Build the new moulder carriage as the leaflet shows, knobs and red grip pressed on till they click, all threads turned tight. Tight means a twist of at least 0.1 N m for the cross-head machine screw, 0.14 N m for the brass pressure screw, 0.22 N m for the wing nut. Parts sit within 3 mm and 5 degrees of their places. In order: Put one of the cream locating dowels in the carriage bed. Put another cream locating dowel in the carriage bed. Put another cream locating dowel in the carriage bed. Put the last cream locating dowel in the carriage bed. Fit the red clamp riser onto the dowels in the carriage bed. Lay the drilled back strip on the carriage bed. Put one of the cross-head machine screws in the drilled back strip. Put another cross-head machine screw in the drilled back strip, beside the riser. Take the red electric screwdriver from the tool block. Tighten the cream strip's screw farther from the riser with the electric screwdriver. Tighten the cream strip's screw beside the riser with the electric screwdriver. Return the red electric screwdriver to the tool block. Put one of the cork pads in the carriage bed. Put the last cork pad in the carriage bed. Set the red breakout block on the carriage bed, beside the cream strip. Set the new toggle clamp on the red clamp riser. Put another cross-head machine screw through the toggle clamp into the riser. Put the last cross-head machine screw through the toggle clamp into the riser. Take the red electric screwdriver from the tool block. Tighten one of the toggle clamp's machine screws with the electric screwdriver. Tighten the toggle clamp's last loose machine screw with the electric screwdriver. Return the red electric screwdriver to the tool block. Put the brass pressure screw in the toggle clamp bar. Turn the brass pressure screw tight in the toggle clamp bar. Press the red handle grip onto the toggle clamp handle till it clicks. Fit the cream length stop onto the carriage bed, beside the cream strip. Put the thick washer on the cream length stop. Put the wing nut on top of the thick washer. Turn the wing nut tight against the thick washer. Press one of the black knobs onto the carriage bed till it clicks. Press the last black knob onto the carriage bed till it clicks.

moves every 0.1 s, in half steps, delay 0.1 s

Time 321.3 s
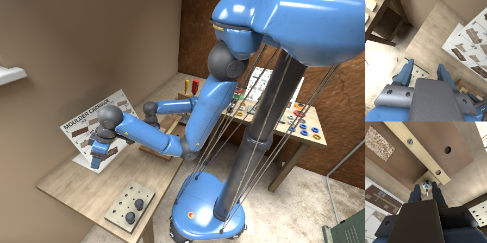C539 R472684429500600500557500418037e546625460 L431641359462593499498500600062e519630371

hold
hold
hold
hold
R500500500500472500500
R500500500500424500500
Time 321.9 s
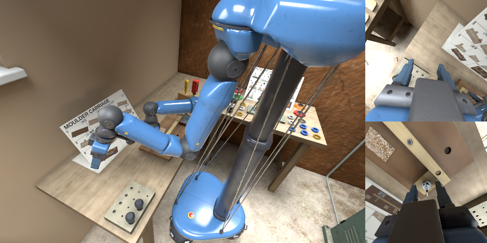C539 R472684429500600500557500418048e546625460 L431641359463593499498500600062e519630371

R500498500500394500500
R500498500500386500500
R500500500500384500500
R502500499500384500500
R502500499499384498500
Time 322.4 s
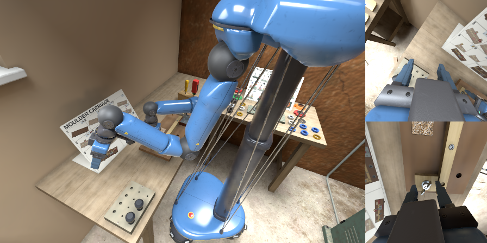C539 R472684429500600500600500498048e546625460 L431641359462593499498500600062e519630371

R500500500499382498500
R500498500500384500500
R500498500498384501500
R500500500500384500500
R500500500500384500500
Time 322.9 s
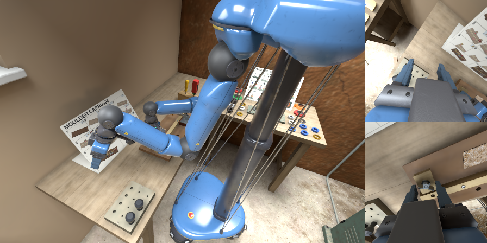C539 R472684429500600500545500589048e546625460 L431641359462593499498500600062e519630371

R500500500500384500500
R501500502500384500500
R500500500500384500500
R500498500500384500500
R500498500500382500500
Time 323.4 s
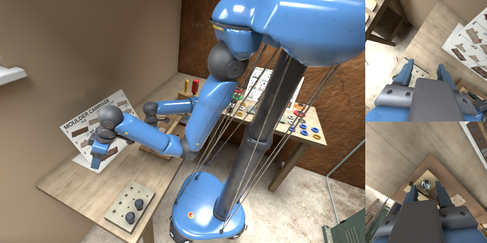C539 R472684429500600500439500579048e546625460 L431641359462593499498500600062e519630371

R500500500500384500500
R500500500500384500500
R500500500500384500500
R500498500500384500500
R500498500500384500500
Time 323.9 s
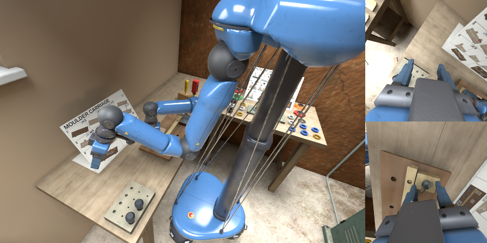C539 R472684429500600500402500479048e546625460 L431641359462593499498500600062e519630371

R502500499500384500500
R502500499500384500500
R500500500500384500500
R500500500500384500500
R501500502500410500460
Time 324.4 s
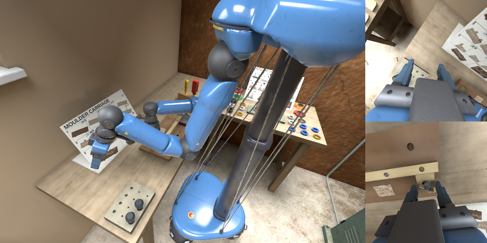C539 R472684429500600500477500403048e546625460 L431641359462593499498500600062e519630371

R501498502500458500460
R500498500500490500460
R500500500500500500460
R500500500500502500469
hold
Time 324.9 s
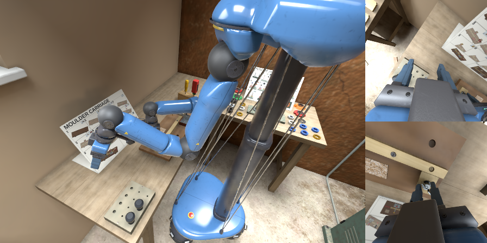C539 R472684429500600501518501402016e546625460 L431641359462593499498500600062e519630371

hold
hold
R500500500500526500500
R500500500500574500500
R500500500500606500500
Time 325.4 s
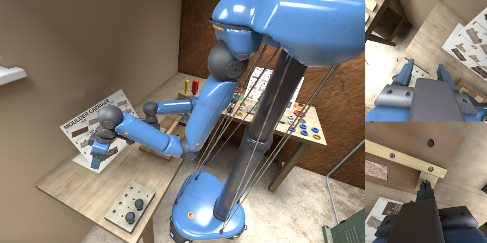C539 R472684429500600500509500400003e546625460 L431641359462593499498500600062e519630371

R501500502500616500500
R501500502500616500500
R501500502500616500500
R501500502502616499500
R501500502502616499500
